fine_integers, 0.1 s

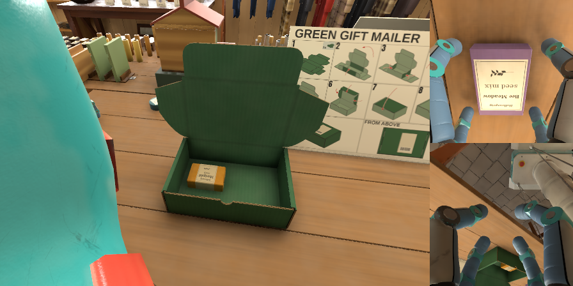R 329 -215 209, -1 21 -98, -71 69 15, 45, tips 0 -29 124, 29 0 123, 0 29 123, -29 0 123. L 73 719 22, -1 0 -100, -11 99 0, 110, tips 0 62 123, 61 0 123, 0 -61 123, -61 0 123. Base. Head 55 42. Camera 124 68 394, 42 61 -67, 82 -57 0
32919,-21550,20891,-11779,28171,2955,4451,0,-2907,12352,2880,0,12312,0,2885,12338,-2855,0,12333,7322,71907,2207,1796,-31275,15,10955,0,6172,12330,6132,0,12344,0,-6123,12329,-6123,0,12342,0,0,0,9604,7348

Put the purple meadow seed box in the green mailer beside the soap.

32920,-21549,20886,-11779,28175,2956,4465,0,-2916,12350,2889,0,12307,0,2842,12306,-2900,0,12303,7242,71952,2221,1803,-31277,3,10260,0,5572,12330,5832,0,12344,0,-5723,12329,-5823,0,12342,-24,3,0,9601,7347
